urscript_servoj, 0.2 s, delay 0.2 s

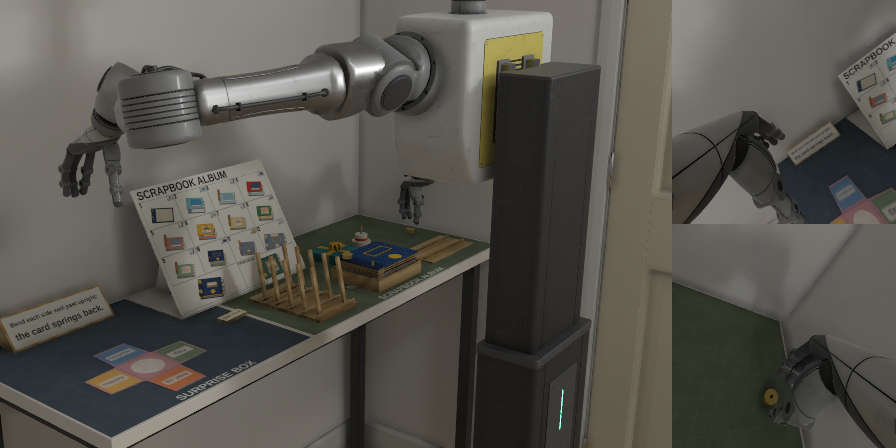R joints 10 44 -7 70 26 -48 33, 586 -657 49, 0 0 -100, 87 -50 0, 37, tips 14 24 134, 25 78 135, 7 78 135, -11 43 71. L joints 26 87 -36 126 51 -58 57, 574 419 339, 0 0 -100, -100 0 0, 104, tips 9 10 133, 25 -112 135, 6 -113 135, -11 -113 131. Torso joints 889. Base. Camera -759 1417 766, 59 -76 -29, -79 -62 0
servoj([0.1814, 0.7634, -0.1214, 1.2158, 0.4541, -0.8293, 0.5702]) # right
rq_move(163) # right
set_thumb([0.014, 0.024, 0.134]) # right
set_index([0.025, 0.078, 0.135]) # right
set_middle([0.007, 0.078, 0.135]) # right
set_ring([-0.011, 0.043, 0.071]) # right
servoj([0.4542, 1.5132, -0.6347, 2.2056, 0.8892, -1.0080, 0.9947]) # left
rq_move(0) # left
set_thumb([0.009, 0.010, 0.133]) # left
set_index([0.025, -0.112, 0.135]) # left
set_middle([0.006, -0.113, 0.135]) # left
set_ring([-0.011, -0.113, 0.131]) # left
set_torso([0.889])
set_base([0.000, 0.000, 0.0000])

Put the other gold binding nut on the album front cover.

servoj([0.2058, 0.7273, -0.1400, 1.1169, 0.4381, -0.7550, 0.5525]) # right
set_index([0.025, 0.077, 0.135]) # right
set_middle([0.007, 0.077, 0.135]) # right
set_base([0.000, 0.000, 0.0002])
